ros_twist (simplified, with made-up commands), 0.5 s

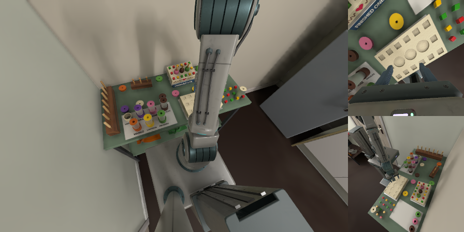R 393 -209 153, 0 0 -100, -52 -85 0, 72. Base. Camera -15 127 733, 45 -17 -88, -35 -94 0

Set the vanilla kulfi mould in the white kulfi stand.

twist: {linear: {x: -0.031, y: -0.239, z: -0.015}, angular: {x: 0.01, y: 0.00, z: 0.00}}
gripper: {position: 0.072}
cmd_vel: {linear: {x: 0.000, y: 0.000}, angular: {z: 0.000}}
